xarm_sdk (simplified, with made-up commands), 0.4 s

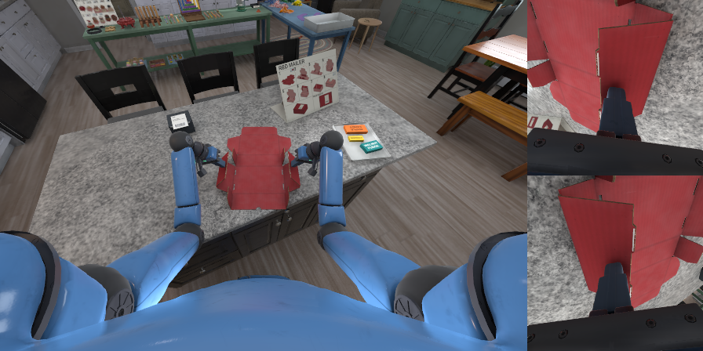R 602 -138 1137, 26 42 -87, -13 91 40, 0. L 599 188 1138, 27 -42 -87, 11 91 -40, 0. Base. Head 0 55. Camera 102 0 1758, 57 0 -82, 0 -100 0
right.set_servo_cartesian([602.2, -137.9, 1137.3, 155.1, 17.1, -179.4])
right.set_gripper_position(0)
left.set_servo_cartesian([599.2, 188.4, 1137.6, -155.2, 17.3, -179.3])
left.set_gripper_position(0)
base.move(0.0, 0.0, 0.0)
head.move(0.1, 55.1)

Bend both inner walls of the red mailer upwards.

right.set_servo_cartesian([601.0, -79.4, 1123.6, 154.9, 19.0, -179.4])
right.set_gripper_position(3)
left.set_servo_cartesian([599.5, 129.8, 1123.3, -155.0, 19.1, -179.1])
base.move(0.0, 0.1, 0.0)
